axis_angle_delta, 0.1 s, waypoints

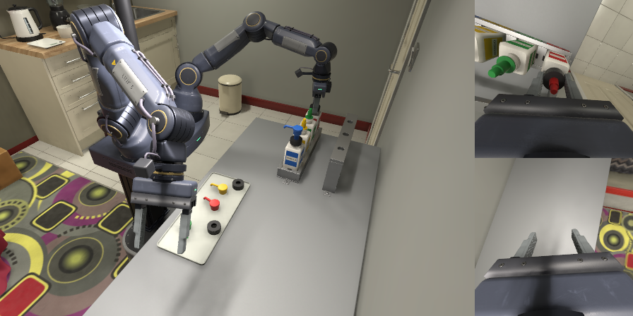R 495 -538 265, 19 -59 -78, -95 -32 0, 72. L 584 336 156, 0 0 -100, -24 97 0, 40. Base. Camera 766 -763 722, -35 71 -62, 90 44 0

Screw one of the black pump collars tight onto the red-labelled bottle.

right position: 0.0 0.0 0.0; rotation: 0.56 0.61 0.56 0.5
left position: 0.0 0.0 0.0; rotation: 0.05 0.21 0.98 0.3; gripper: 5.4
base: 0.0 0.0 0.0
